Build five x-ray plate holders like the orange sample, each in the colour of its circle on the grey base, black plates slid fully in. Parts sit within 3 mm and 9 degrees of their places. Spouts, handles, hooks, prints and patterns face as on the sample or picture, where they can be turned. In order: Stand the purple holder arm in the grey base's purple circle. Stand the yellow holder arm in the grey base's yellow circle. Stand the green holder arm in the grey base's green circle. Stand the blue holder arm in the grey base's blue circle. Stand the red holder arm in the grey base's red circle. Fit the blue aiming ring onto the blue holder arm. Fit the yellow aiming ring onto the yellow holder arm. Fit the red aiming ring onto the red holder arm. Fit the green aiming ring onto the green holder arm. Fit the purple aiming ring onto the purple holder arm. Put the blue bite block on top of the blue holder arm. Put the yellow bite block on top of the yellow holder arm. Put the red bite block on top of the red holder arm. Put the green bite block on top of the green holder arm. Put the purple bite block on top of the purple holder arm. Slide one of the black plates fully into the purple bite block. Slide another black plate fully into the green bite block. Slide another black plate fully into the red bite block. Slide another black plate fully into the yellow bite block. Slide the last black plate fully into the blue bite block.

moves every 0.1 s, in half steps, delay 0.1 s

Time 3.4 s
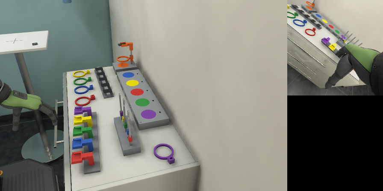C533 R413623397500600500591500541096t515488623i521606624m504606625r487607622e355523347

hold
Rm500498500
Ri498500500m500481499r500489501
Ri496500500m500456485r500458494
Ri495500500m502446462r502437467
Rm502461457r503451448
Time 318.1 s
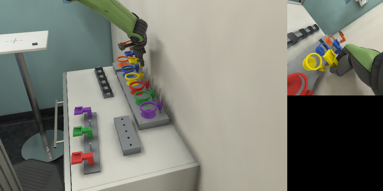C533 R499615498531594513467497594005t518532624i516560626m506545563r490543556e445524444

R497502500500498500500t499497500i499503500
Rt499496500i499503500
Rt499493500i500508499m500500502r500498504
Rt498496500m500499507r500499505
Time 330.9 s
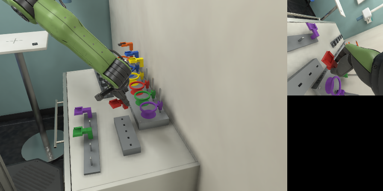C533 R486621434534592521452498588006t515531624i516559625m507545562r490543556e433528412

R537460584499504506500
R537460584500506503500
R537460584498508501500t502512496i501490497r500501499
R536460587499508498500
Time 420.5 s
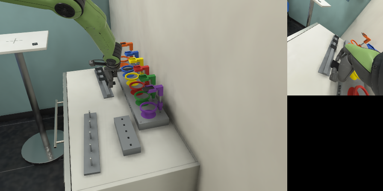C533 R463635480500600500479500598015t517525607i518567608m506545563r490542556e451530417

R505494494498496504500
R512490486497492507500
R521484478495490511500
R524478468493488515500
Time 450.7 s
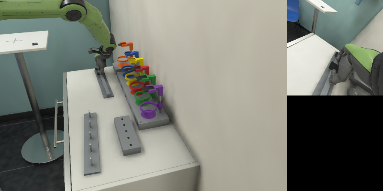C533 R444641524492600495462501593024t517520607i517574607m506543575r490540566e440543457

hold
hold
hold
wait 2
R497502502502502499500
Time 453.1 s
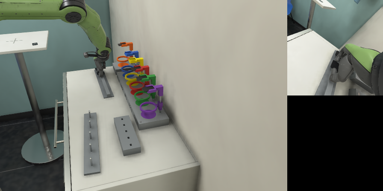C533 R443645525499600500468500595016t517524606i517566607m506543574r490540566e441544455

Rt500505498i501494498m500500497r500500497
Rm500500497r500500497
Rm500500497
Rm500500497r500500497
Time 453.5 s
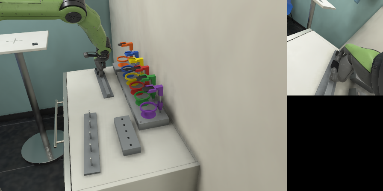C533 R443645525499600500468500595015t517525606i518567608m507544570r490540562e441544455

hold
Rm500500497r500501497
hold
Rm500500497r500501498
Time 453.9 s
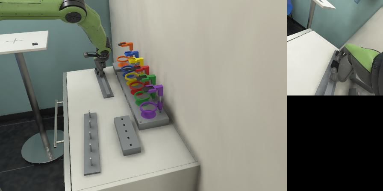C533 R443645524499600500468500595015t517525606i517567608m507544566r490541558e441544455

hold
hold
R500498500m500501499r500502499
R500486500e500484500
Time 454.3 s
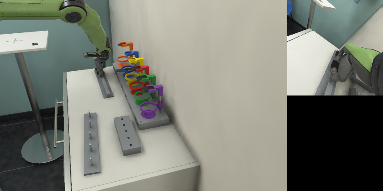C533 R443645525499600500468500595015t517526606i517567608m507544563r490542556e441544455

R499470498e500468500
R499454498e500456503
R498444497e498452504
R499444498e499452506
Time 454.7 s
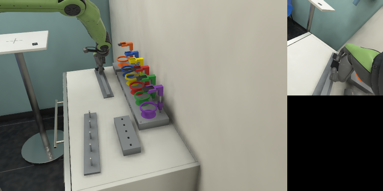C533 R443637525499600500467500595015t517526606i517567608m507545563r490544555e441538455

R499450498e500454503
R498452497e498456501
R497450495e498456501
R497454495e500456500
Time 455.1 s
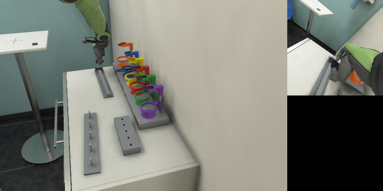C533 R443627525499600499467500594015t517526606i517567608m507545563r490544555e441527456

R498466497e502462496
R498484497e502480496
hold
R501500502
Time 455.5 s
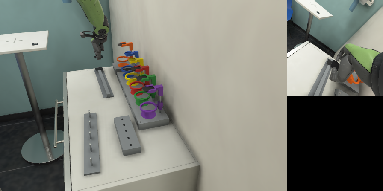C533 R443621524500600500468500595015t517526606i517567608m507545563r490544555e441520455

hold
hold
R510496490498498504500
R521494481494496509500
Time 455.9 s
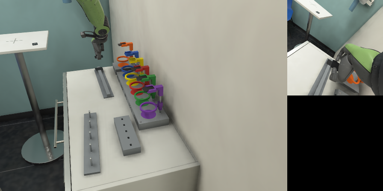C533 R443621524499600500467500594015t517526606i517567608m507545563r490544555e441520455

R532492468491496511500
R539488458489494515500
R546482451490494517500
R548478447490496517500
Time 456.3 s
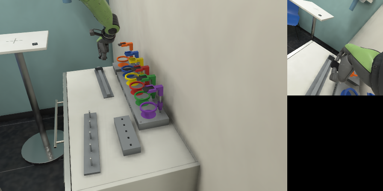C533 R451619517489599493463503593015t517526606i517567608m507545563r490544555e441521454

R553474439491498516500
R557472431493500515500
R562472428496502512500
R563472427500504510500
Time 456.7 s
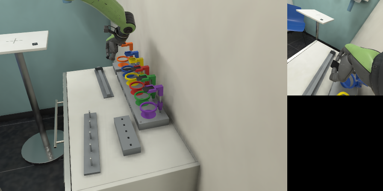C533 R462613503478597487462503593015t517526606i517567608m507545563r490544555e442524450

R557478438502508503500
R551488457502508496500
R538496481503508493500
R525502497504508492500
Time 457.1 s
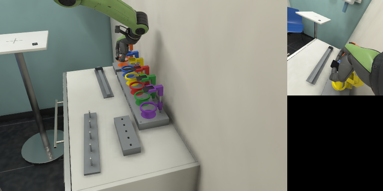C533 R475610491477597491467501594015t517526606i517567608m507545563r490544555e443528444

R512504504
hold
hold
R498498501
hold
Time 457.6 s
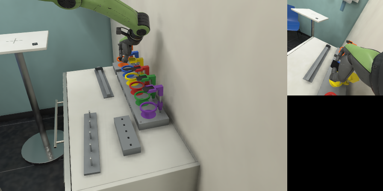C533 R477610492479597493470501595015t517526606i517567608m507545563r490544555e443529443

hold
R500500500
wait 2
R504500502502500496500
R507502503504500495500
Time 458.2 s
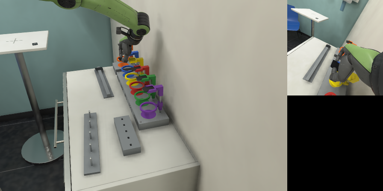C533 R477610492479598493470501595015t517526606i517567608m507545563r490544555e443529443

R507504503504500495500
R507504503502502496500
R506506501502504496500
R507508500500506497500
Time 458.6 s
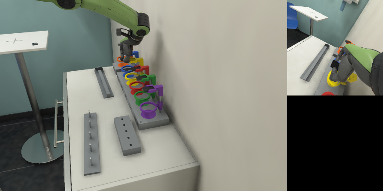C533 R479611493483598495471499596015t517526606i517567608m507545563r490544555e443530442

R506506501500504497500
R506502501502502496500
R506500501501500494500
R508498501
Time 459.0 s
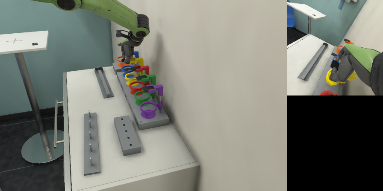C533 R481612493485599497473499596015t517526606i517567608m507545563r490544555e443530442

R507496503502500496500
R507496503502500496500
R507496500
R510496500501500494500
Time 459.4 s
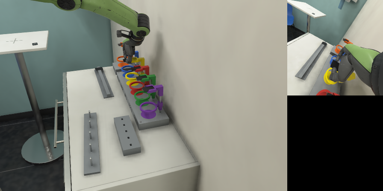C533 R482612493487599497473499596015t517526606i517567608m507545563r490544555e443530442

R511498502501500494500
R511500502501502494500t498503499i501492497
R511500502501502494500
R511500502503500493500
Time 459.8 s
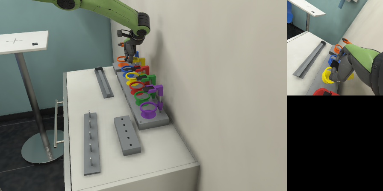C533 R484611494491600498473500596015t518525607i517567608m507545563r490544555e443530442

R508500501
R506500501
hold
hold
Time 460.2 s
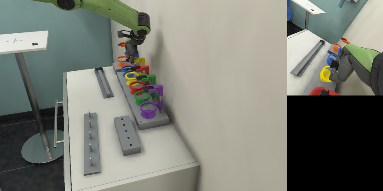C533 R486612494494600499473499596015t518525607i517566608m507545563r490544555e443530442

hold
R494500499498498501500t499508496i502491495r500499501
R491502497t499510495i502489494
R489504498498498504500t499511495i502488494
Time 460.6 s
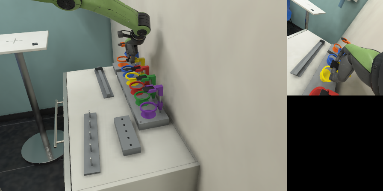C533 R485612494494600499472500596015t518525607i517566608m507545563r490543556e443530442

R488504496t500509497i502490496
R492504499t500503499i501496499
Rt500499500i500501500
R496502498t500497500i500502500
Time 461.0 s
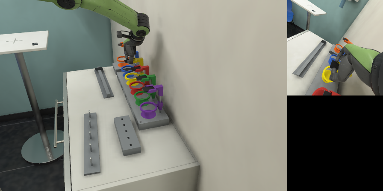C533 R484612493492600498472500596015t517525608i518566608m507545563r490543556e443529442

R496500498500500503500t500496501i499504500
R493500497498500504500t500498500i499505500m500499504r500499503
R491502497499500506500t500506499i500495500m500499511r500498510
R489502498499498506500i501495500r500498509
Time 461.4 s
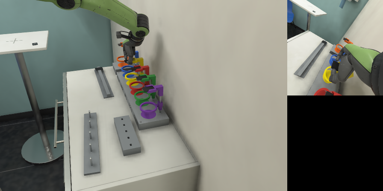C533 R482613493490599497472500596020t517522608i517570608m507544566r490542558e443529442

R492502499i501495500
R496500501500500503500t500501499i500498499
Rt501503498i501495498m500500499r500500499
R500496500500500500500m500500497r500500497
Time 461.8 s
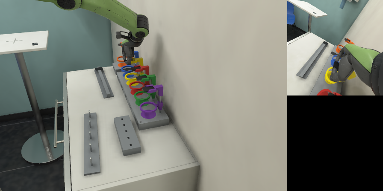C533 R481613493488599497472500596015t516525607i517567609m507544574r490540566e443529442

R506494501t501505498i501495498
R507492503500500497500m500500498r500501498
R509492503t501504498m500500498r500501498
R509494503501500494500
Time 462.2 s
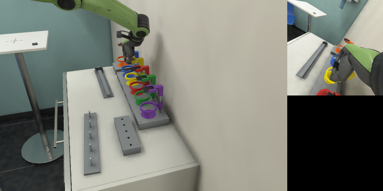C533 R482612493488599497472500596014t517525607i518566608m507544571r490540563e443530442

R511500502503500493500
R512500504501500492500
R514500502501500492500t500505498i501494497
R515498504501500492500
